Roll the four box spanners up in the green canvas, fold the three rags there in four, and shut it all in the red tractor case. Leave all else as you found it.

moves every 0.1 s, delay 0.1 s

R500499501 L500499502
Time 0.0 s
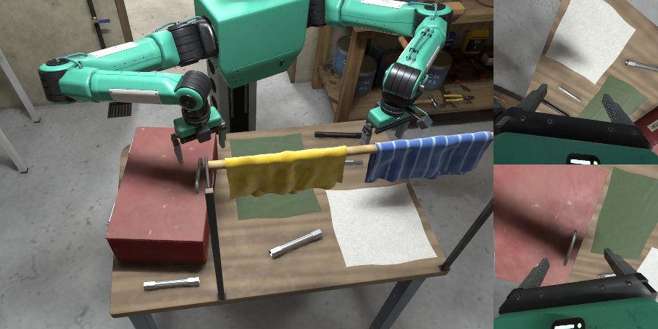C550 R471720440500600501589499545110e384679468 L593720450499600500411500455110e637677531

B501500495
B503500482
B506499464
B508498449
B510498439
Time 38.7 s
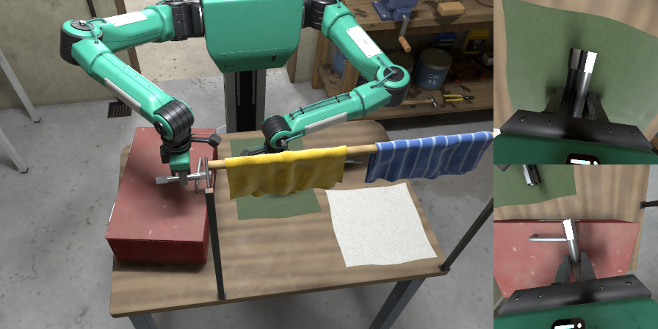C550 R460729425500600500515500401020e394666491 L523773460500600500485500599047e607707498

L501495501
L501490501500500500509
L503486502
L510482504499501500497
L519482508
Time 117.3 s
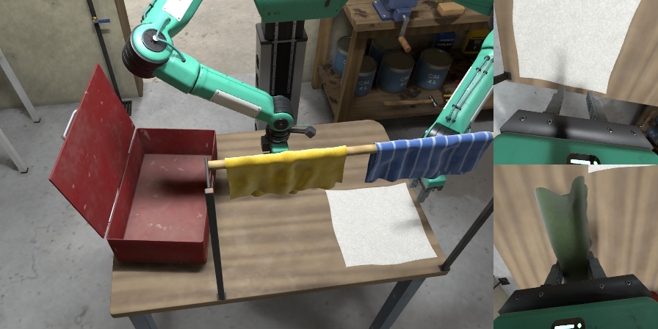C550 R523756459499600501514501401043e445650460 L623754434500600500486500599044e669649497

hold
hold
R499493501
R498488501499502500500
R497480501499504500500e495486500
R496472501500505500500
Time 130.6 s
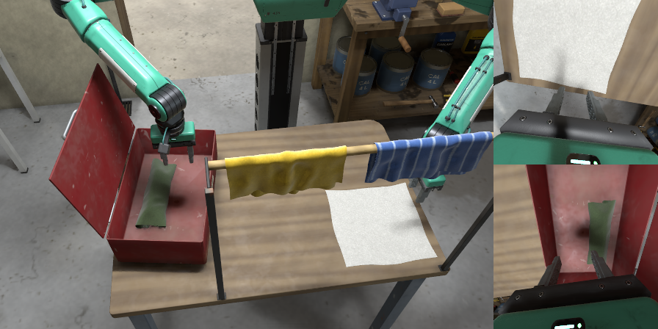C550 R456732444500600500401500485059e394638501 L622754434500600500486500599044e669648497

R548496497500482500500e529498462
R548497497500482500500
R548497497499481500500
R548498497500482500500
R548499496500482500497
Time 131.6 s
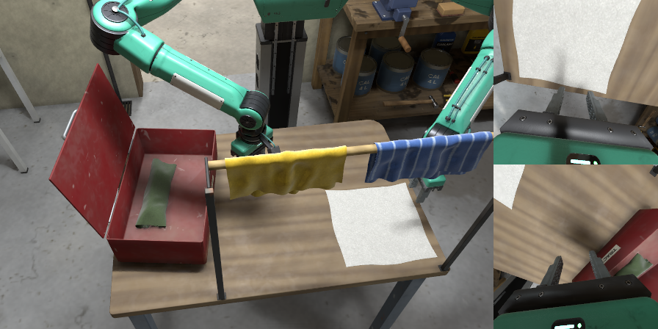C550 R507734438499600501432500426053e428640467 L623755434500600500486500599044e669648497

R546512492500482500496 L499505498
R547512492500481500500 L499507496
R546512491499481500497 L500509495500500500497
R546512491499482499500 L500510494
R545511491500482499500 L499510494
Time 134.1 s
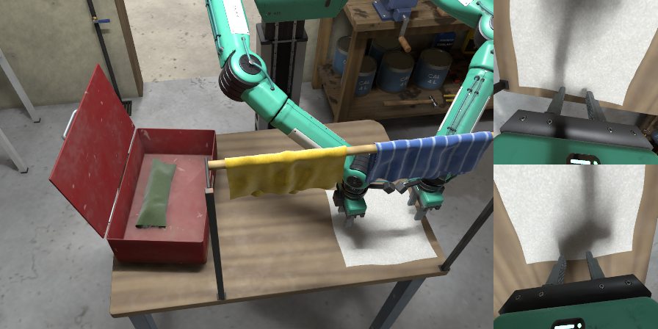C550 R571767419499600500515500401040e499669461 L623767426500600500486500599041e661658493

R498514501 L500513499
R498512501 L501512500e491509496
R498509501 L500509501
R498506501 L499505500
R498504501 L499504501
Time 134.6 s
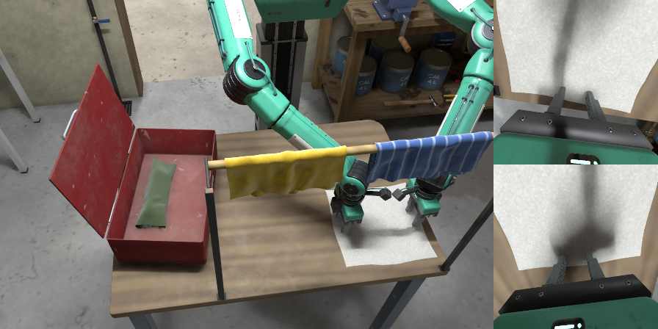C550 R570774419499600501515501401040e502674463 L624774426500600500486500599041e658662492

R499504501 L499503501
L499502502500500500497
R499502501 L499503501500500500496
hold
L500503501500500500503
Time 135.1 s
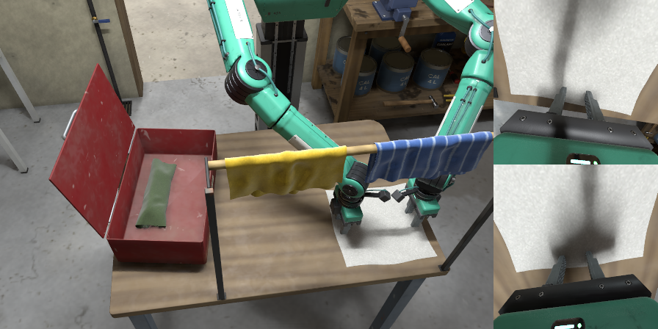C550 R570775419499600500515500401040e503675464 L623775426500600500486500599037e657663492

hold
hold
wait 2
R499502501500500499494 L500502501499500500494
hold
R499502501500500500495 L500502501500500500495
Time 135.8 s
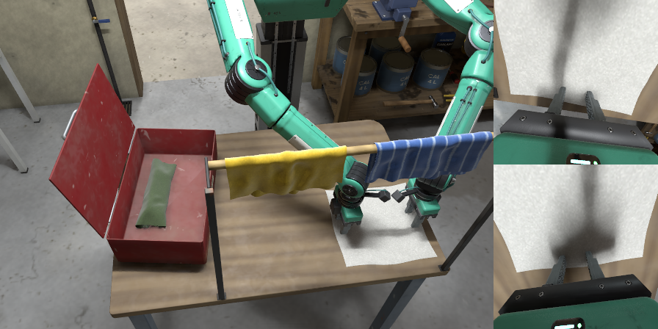C550 R570775419500600500515500401034e503675464 L623775426500600500486500599034e658664492

hold
hold
R499502502500500500494 L500502501499500499495
hold
hold
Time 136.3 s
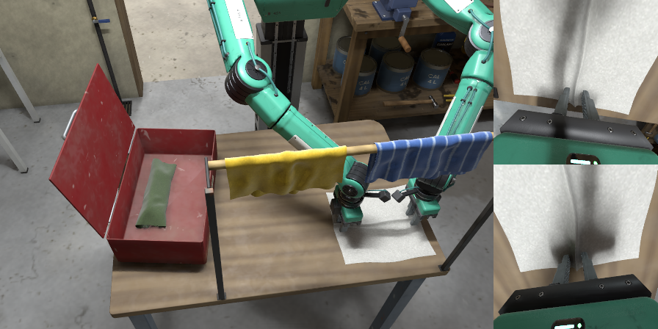C550 R570775419499600500515501401023e503675464 L623775426500600500486500599024e658664492

hold
R499502501500500499496 L500502502500500500494
hold
hold
L500502501
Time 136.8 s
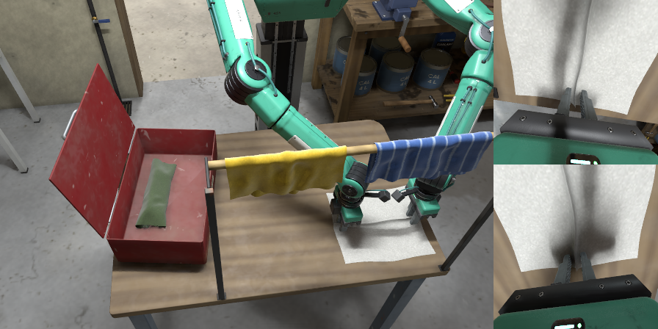C550 R570775419500600500515500401020e502675464 L623775426500600500486500599018e658664492

R499502502500500500494 L500502501500500500496
hold
hold
hold
R499502501500500500496 L500502502500499500495
hold
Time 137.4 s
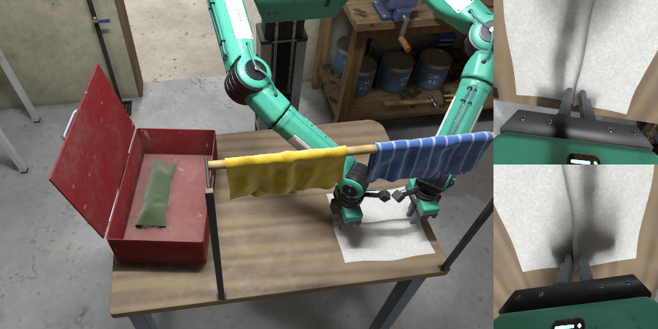C550 R570775419500600500515500401010e502675464 L623775426500600500486500599010e658664492

hold
hold
R499502501500500500497 L500502501500500499497
hold
hold
hold
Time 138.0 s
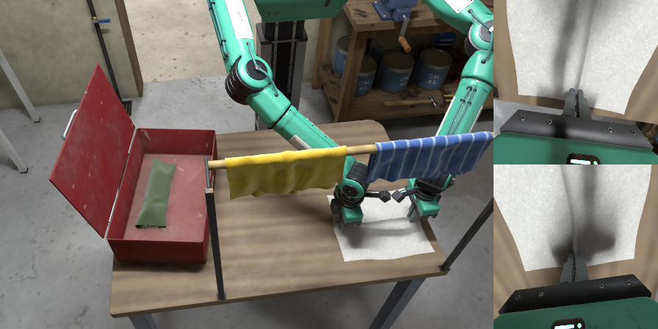C550 R570775419499600501515501401004e503675464 L623775426500600500485500599004e657664492

R499502502500500499497 L500502502500500500497
hold
R499502502500500500500
hold
hold
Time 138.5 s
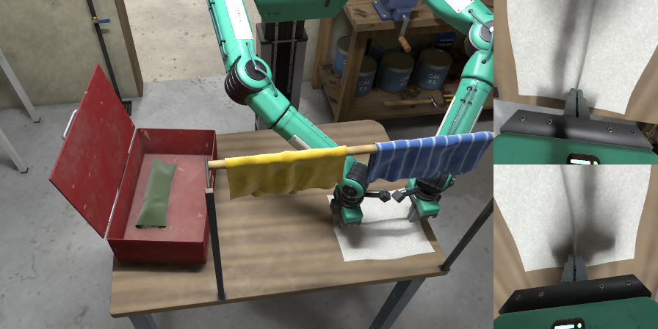C550 R570775419500600500515500401002e503675464 L623775426500600500485500599002e658664492

hold
R499500502 L500500502
R499498502499500500500 L500498502499500500500
R498494501 L499493502
R498488502498500499500 L499488502498500500500
R498484501497500499500 L499484501497500499500
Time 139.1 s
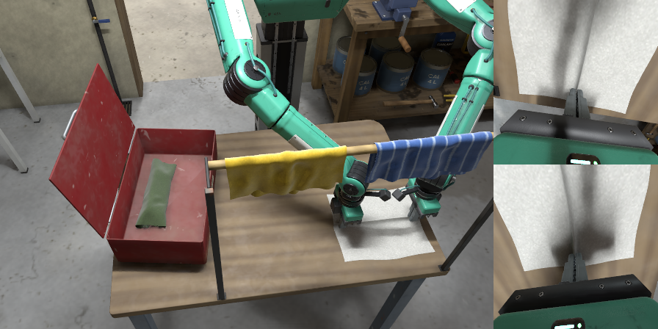C550 R570774419499600499515499401002e502674463 L624774426500600499485501599002e659663492

R498482501497500499500 L499482501497500499500
R498481501497500500500e495485494 L498481501497500499500e504487500
R497479500497500500500 L497479500497500499500
R496477500496500500500 L496477499496500499500
R494475499496500499500 L495475499495500500500
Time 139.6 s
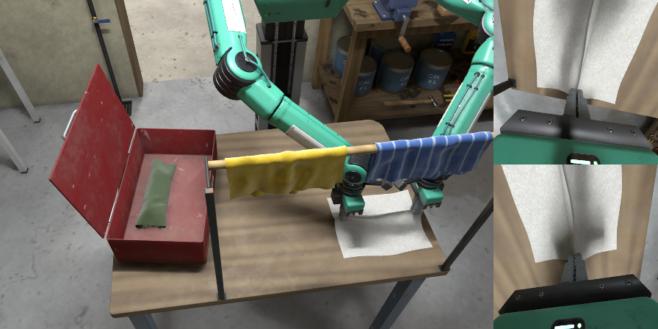C550 R570764418500600493515493401002e496666459 L623764425501600493485507599002e663655493

R493474499496500499500 L495474499495500500500
R493474499495500499500 L494474498496500499500
R492475498495500499500 L493475497496500499500e502485500
R490476496496500500500 L490476497496500499500e498486496
R485478495496500500500 L486477495495500499500
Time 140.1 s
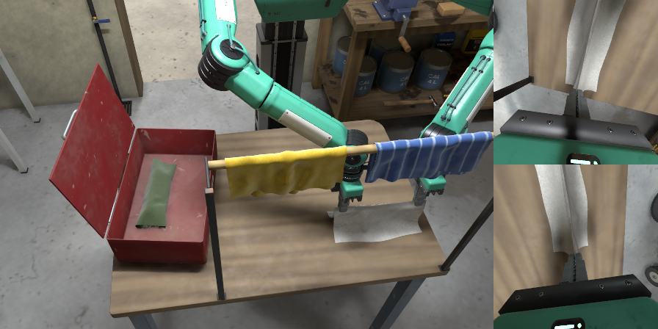C550 R567751417502599485515484402002e488655456 L620751424502599485486515598002e667648495

R481481494496500500500 L482480494496500499500
R478482491496500499500 L478482492496500499500
R475484490497501499500 L475484491496500499500
R474488491497500500500 L475487491
R475492493498500500500 L475492492498500500500
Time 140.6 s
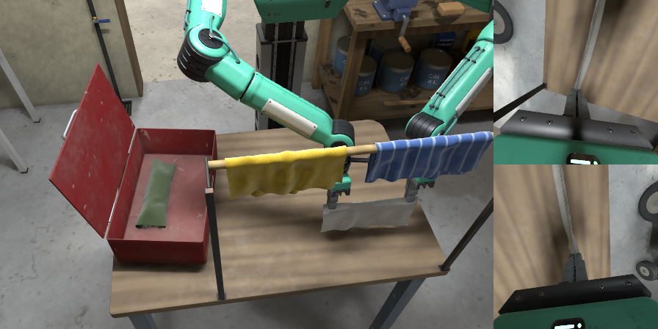C550 R556742412503598478514478403002e477648454 L610742419503597478486523596002e664642492

R476497494 L477497494e480501486
R477501494499500500500 L478501495
R481503496 L481502497499500500500
R487503498 L486503498
R492500499 L492500499
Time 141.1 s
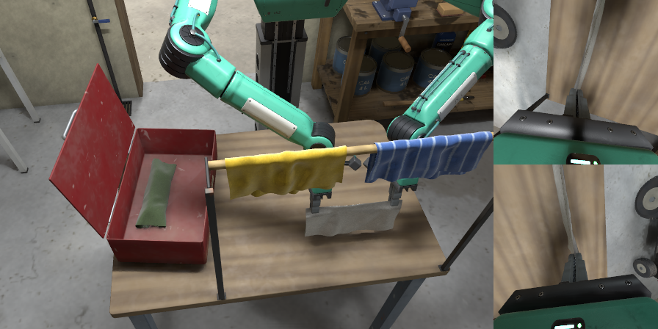C550 R545742409503597476514476404002e467645454 L598742416503597476486524596002e656643487

hold
R499499501
L500500501
hold
hold
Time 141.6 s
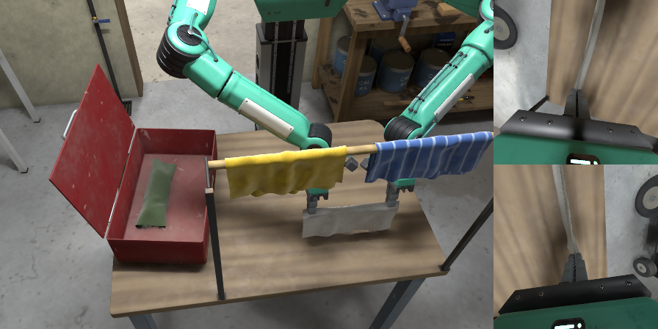C550 R544742409503597476514476404002e466645455 L597742416503597476486524596002e654643486

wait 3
R499499501
hold
hold
R499500502 L500500502
R498502503 L500502503
R498506504499500500500 L499506504499500499500
R499509505 L499509505
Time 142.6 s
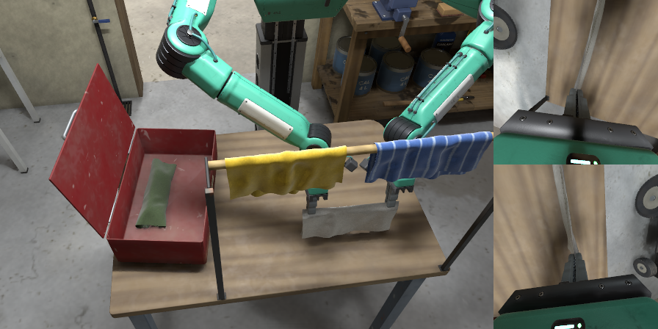C550 R543743409503597476514476404002e466646455 L597743416503597476486524596002e654644486

R498510507498500500500 L499511508498500499500
R498511510497500500500 L499510510497500500500
R498510512496500499500 L499509511496500500500
R498508513495500499500 L499508512495500499500
R497507514495500499500 L498508514495500499500
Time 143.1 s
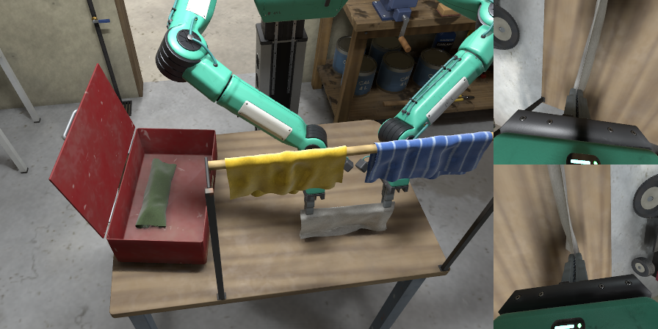C550 R543748413504596472514472405002e465648455 L596748420504596472486528595002e655646487

R497508514495500500500e500502500 L498508514495500499500
R497509514494500499500 L498509514494500499500e502507502
R498510513493501499500 L499510514493500499500e503508503
R497511514492501499500 L499511514492500498500e502511503
R497512515491500499500 L499513515491500498500e502515504
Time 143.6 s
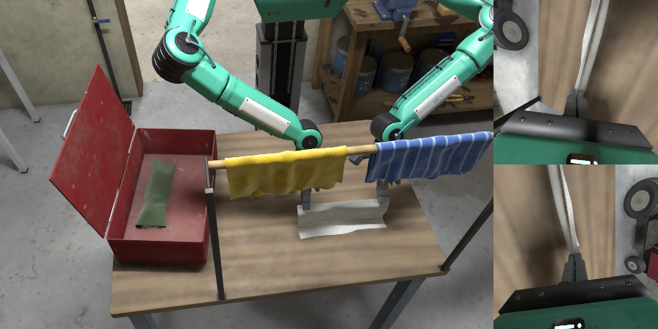C550 R542753419505592462513462408002e463650456 L595753426505592462487538591002e658650489

R497513515491500499500 L498513515491500498500
R497512514491500499500 L498512514491500499500
R497512514492500499500 L498512514491500499500
R497512514491500499500 L498512514491500498500
R498512514491500499500 L498512514491500498500
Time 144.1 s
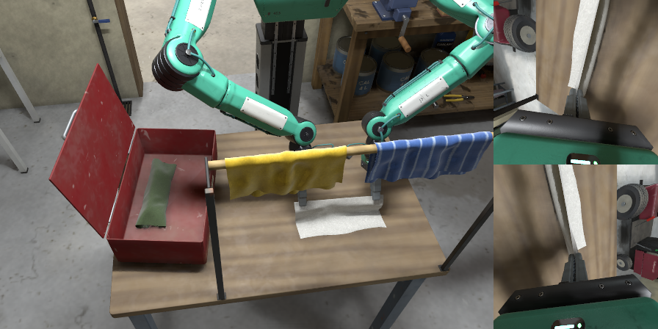C550 R541760427507585449512448415002e461658457 L594760434507585448488552584002e660658492

R498511514492500499500 L498511514492500499500
R498510513492500499500 L499510514492500499500
R498510513492500499500e507514503 L499510513492500499500
R499510514492500499500e533486491 L498509512492500499500
R498510513492500499500e562463484 L498509512492500498500
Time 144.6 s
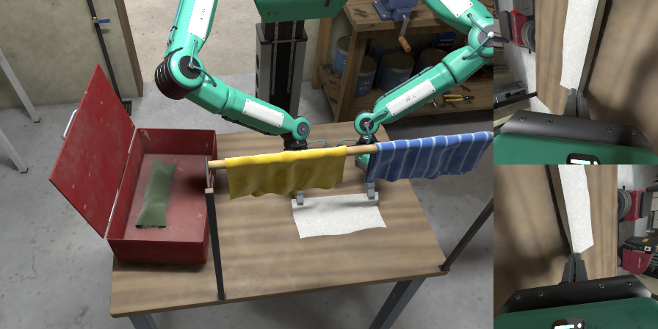C550 R540766434509577436511436424002e462667460 L593766441509576436489565576002e660668496

R497507510493501500500e569462488 L499509512492500499500
R498504507495502501500e546481496 L499508511493500499500
Re519496500 L499504508
R498500502 L498500504498500499500
hold
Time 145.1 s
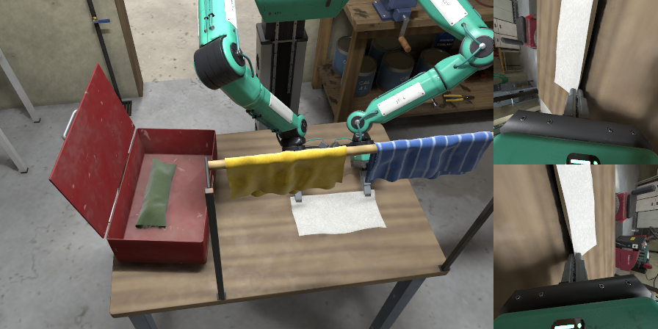C550 R540770438509569429510428431002e486655455 L593771446510568427490573567002e659676498

R499500501
hold
hold
R499499501 L500499500
L500499500
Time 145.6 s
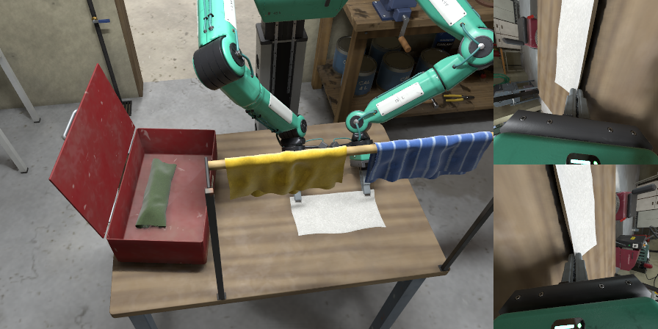C550 R540770438509570429510428431002e486655455 L593771446511568427490574567002e659676498

hold
hold
R499499501500500500510 L500499501500500500510
R499499501500500500505 L500499501500500500505
R499499501499500500507
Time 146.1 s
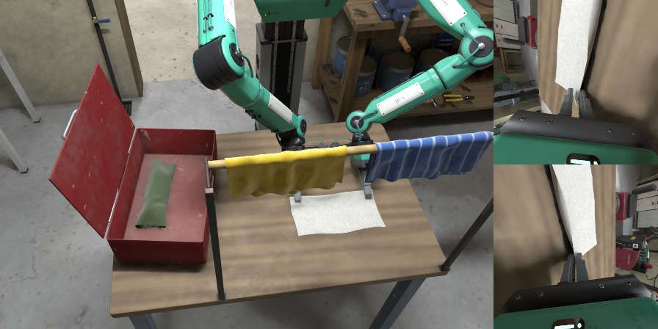C550 R539770438509570429510428431009e486655455 L593771446511568427490574567012e659676498

L500499501500500500506
hold
hold
R500499502501500499507 L499498502500500500507
R500497504502500499500e495501500 L498497504501500500500
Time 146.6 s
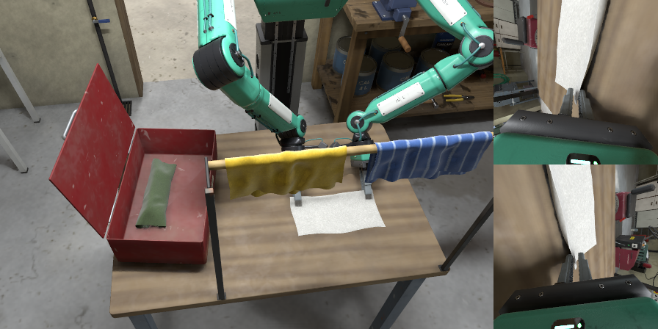C550 R539770438509569428510428432018e486656455 L593771446510568427490574567018e659676499

R498495508503500500505e487500499 L498495508502500500505
R497493513504500500500e480503500 L498492512503500500500
R498490515505500500504e477505501 L498491515504500500504
R497489516506500500500e475503501 L497490516504500501500
R498491515507499501503e477502501 L499489517506500501503
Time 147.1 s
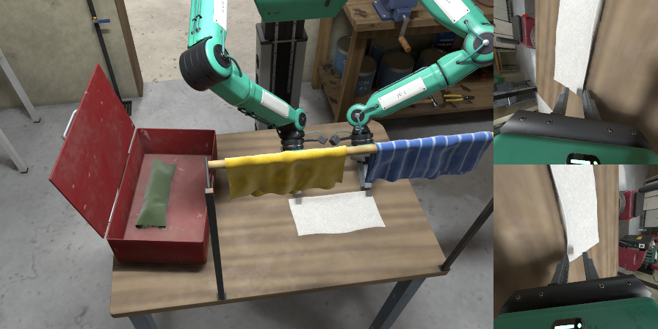C550 R539767444509574434510433426027e478656455 L592767451510572431490570571027e661674499

R501491511508497502500e481502502 L504486515508500501500
R506492505508494505500e487499501 L511483512511500501503
R509493500509491507500e495493499 L517481511515499502500
R511493496510489509505e499490498 L521478509517499503500
R511493494510488509500e500490498 L523476509518500503500
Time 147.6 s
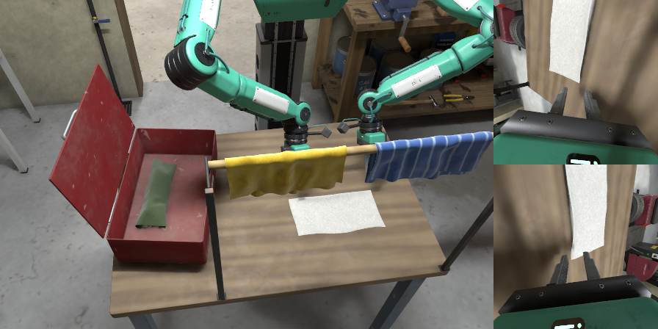C550 R541763447508584447523447419035e470656456 L597759458508584446488554583033e668664501

R511493494510487508500e501493499 L523475509519500502505
R512493494510487508500e502495499 L523474510519500502500
R511493494511487507504e507492498 L522474510519500503503
R511493495511486507500e511488497 L522475510519500503500e515479517
R512492495510486506500e514485497 L521475509518499502500e513485517
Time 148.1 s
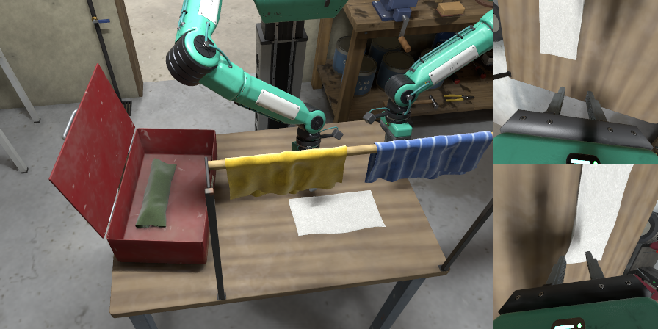C550 R547760443505594466549468419039e471651455 L609746462503597477486523596041e679644506

R512492495510486505500 L520477510516499502500e510485512
R511495495510485505503 L515482508513500502500
R510496494508484504500 L509488505508500501500
R509499495506484504500 L503493502504500500503
R509501496504483504500 L500497501
